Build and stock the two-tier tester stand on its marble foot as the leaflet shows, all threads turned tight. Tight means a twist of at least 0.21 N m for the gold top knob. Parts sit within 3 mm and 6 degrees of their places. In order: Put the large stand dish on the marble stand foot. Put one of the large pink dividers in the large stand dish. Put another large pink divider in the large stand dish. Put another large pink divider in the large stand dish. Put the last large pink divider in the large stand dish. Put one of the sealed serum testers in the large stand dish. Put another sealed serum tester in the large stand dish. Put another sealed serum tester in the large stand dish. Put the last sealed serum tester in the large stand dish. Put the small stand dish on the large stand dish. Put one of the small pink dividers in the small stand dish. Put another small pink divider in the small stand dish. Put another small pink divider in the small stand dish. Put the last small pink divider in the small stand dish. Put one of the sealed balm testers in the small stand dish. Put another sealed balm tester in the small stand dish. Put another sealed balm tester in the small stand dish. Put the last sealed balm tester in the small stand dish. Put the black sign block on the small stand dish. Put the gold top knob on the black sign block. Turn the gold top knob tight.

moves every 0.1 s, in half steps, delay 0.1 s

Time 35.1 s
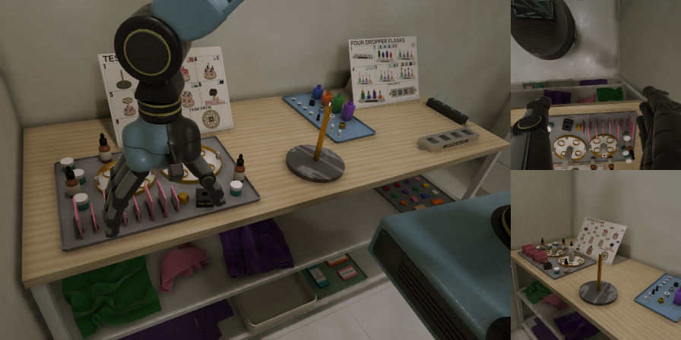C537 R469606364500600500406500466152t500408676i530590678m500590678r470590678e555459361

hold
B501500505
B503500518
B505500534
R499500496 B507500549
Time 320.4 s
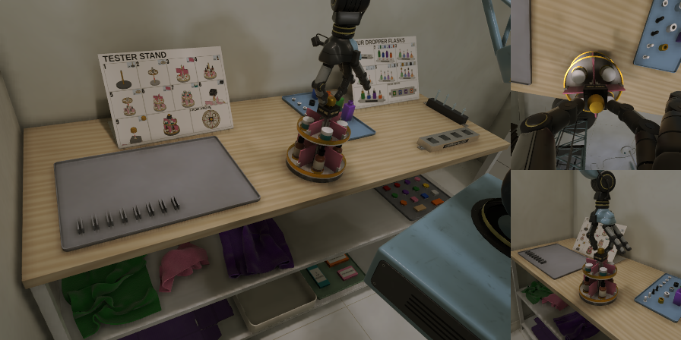C537 R565606494506600502575494566038t500468675i530623659m500530678r470624657e563464403

R502500500498414500500
R502498500500412500500
R500498498500412500500
R502500498498412500500
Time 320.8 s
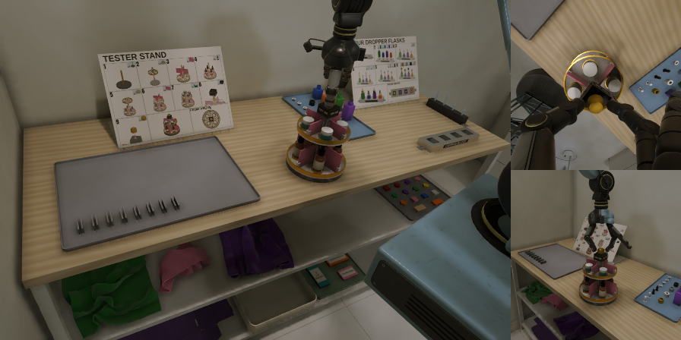C537 R565606494505600505520495598038t500468675i530623659m500530678r470624657e572461404

R504500497498412500500
R502500500498412500500
R502498500498412500500
R502500500498412500500
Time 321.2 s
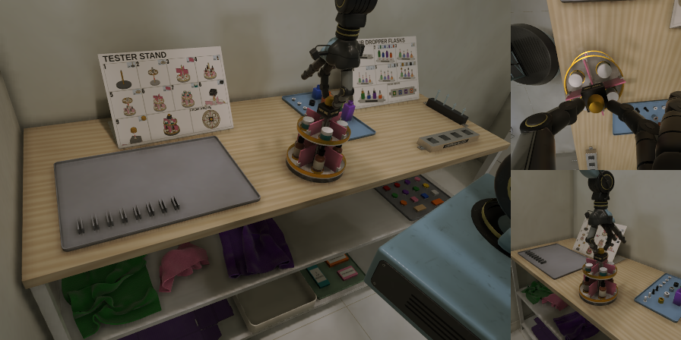C537 R565606494502600505457496590038t500468675i530623659m500530678r470624657e581459406

R502500500498412500500
R502500500500412500500
R500500500500412500500
R502500502498412500500
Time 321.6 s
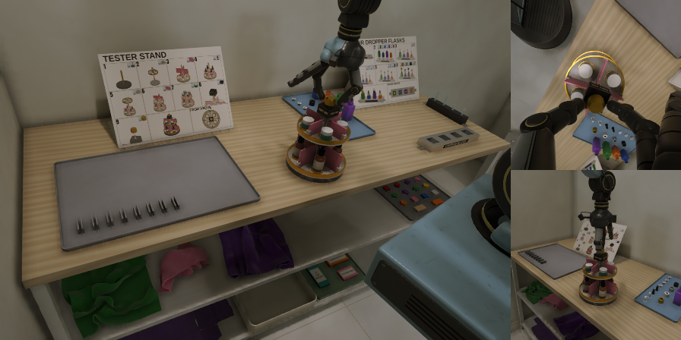C537 R565606494499600505411497546038t500468675i530623659m500530678r470624657e590458409

R502500502498412500500e532504514
R502500502498412500500
R500498500498412500500
R500498502500412500500
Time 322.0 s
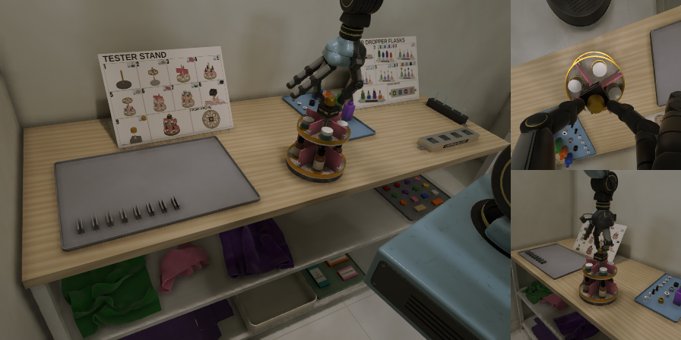C537 R566606494497600502402497482038t500468675i530623659m500530678r470624657e597459412

R502500502500412500500
R500502500498412500500
R500502500498414498500
R500500502498414500500
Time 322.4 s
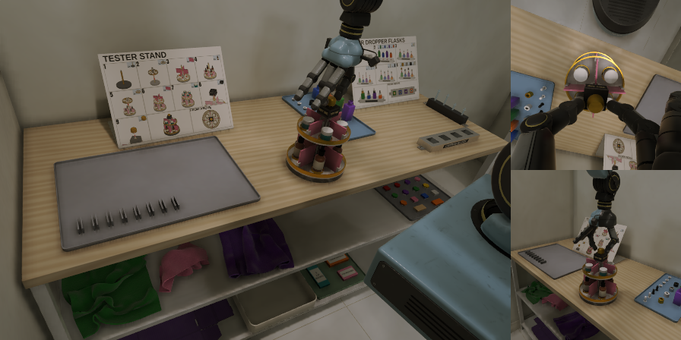C537 R566606494497600499432497427038t500468675i530623659m500530678r470624657e604460415

R498498502498412500500
R500500502500412500500
R500502500500412500500
R498500500500412500500
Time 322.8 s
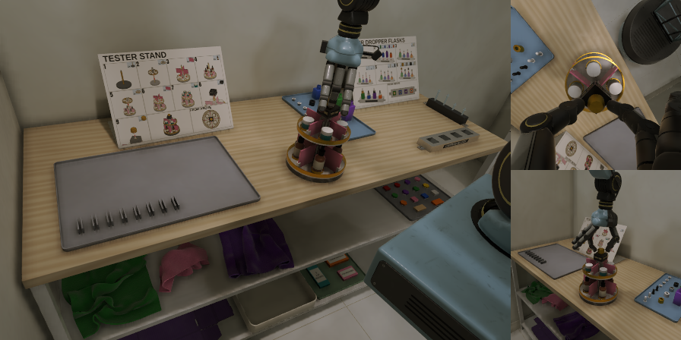C537 R566606494499600497490497401038t500468675i530623659m500530678r470624657e611462419

R498500500498412500500
R498500500498426500500
R500500500500448500500e530512516
R500500500500464500500e545518520
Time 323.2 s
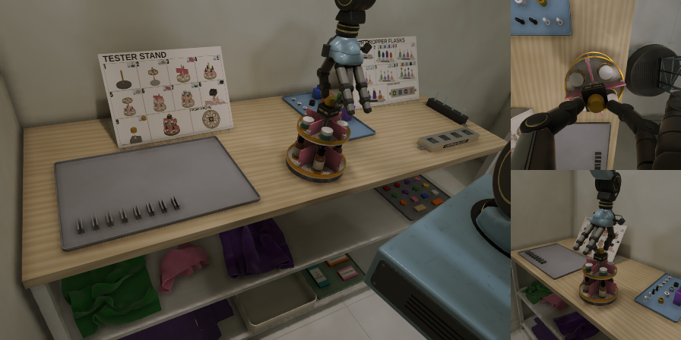C537 R566606494501600496546496411038t500468675i530623659m500530678r470624657e617465423

R500500500500480500500e537516517
hold
hold
hold
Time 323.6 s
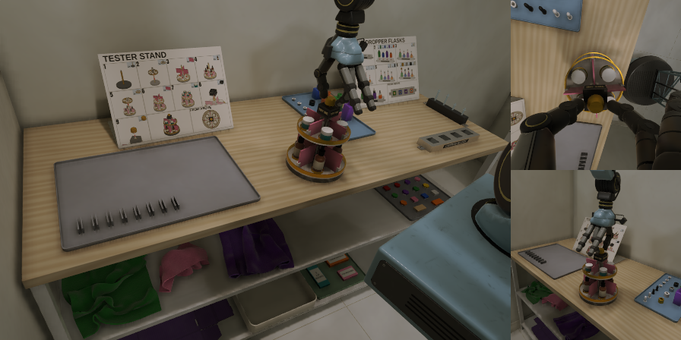C537 R566606494502600496557496418038t500468675i530623659m500530678r470624657e623467425

hold
hold
R500500500
R500500502
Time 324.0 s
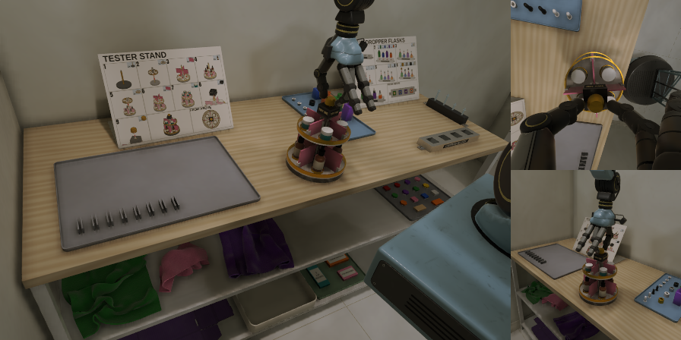C537 R565606494501600496557496418038t500468675i530623659m500530678r470624657e623467425

R502500502
hold
hold
hold
Rt500503501i500502498m500496500
